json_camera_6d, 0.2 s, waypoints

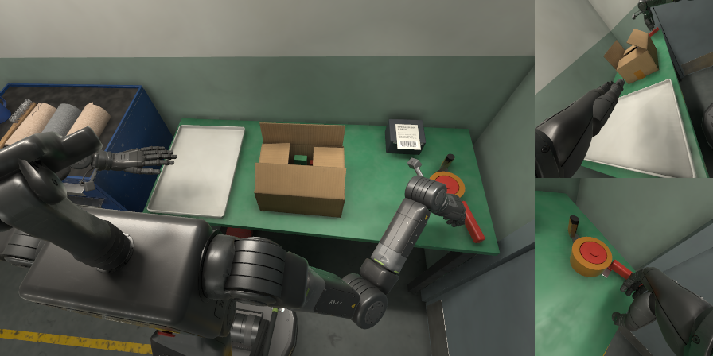R 503 110 874, 11 53 84, 99 -14 -3, 42, tips 15 18 125, 21 76 125, 4 76 125, -13 76 122, -28 77 109. L -394 -9 1008, 38 42 82, -88 43 19, 30, tips 56 -104 74, 27 -143 97, 4 -154 102, -17 -145 97, -40 -122 85. Base. Camera 945, -12 -53 -84
{"right": {"position": [0.503, 0.110, 0.874], "rotation": [-0.104, -0.837, 0.537, 0.989, -0.144, -0.033], "gripper": 0.042, "thumb": [0.015, 0.018, 0.125], "index": [0.021, 0.076, 0.125], "middle": [0.004, 0.076, 0.125], "ring": [-0.013, 0.076, 0.122], "little": [-0.028, 0.077, 0.109]}, "left": {"position": [-0.394, -0.009, 1.008], "rotation": [0.269, 0.799, -0.537, -0.884, 0.426, 0.191], "gripper": 0.030, "thumb": [0.056, -0.104, 0.074], "index": [0.027, -0.143, 0.097], "middle": [0.004, -0.154, 0.102], "ring": [-0.017, -0.145, 0.097], "little": [-0.040, -0.122, 0.085]}, "base": [0.000, 0.000, 0.000]}

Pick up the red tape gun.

{"right": {"position": [0.562, 0.096, 0.875], "rotation": [-0.104, -0.838, 0.536, 0.989, -0.146, -0.037], "gripper": 0.042, "thumb": [0.015, 0.018, 0.125], "index": [0.021, 0.075, 0.126], "middle": [0.004, 0.075, 0.126], "ring": [-0.013, 0.075, 0.122], "little": [-0.028, 0.077, 0.109]}, "left": {"position": [-0.394, -0.010, 1.008], "rotation": [0.269, 0.800, -0.537, -0.885, 0.425, 0.190], "gripper": 0.029, "thumb": [0.056, -0.104, 0.074], "index": [0.027, -0.143, 0.097], "middle": [0.004, -0.153, 0.102], "ring": [-0.017, -0.145, 0.098], "little": [-0.040, -0.122, 0.086]}, "base": [0.000, 0.000, 0.000]}
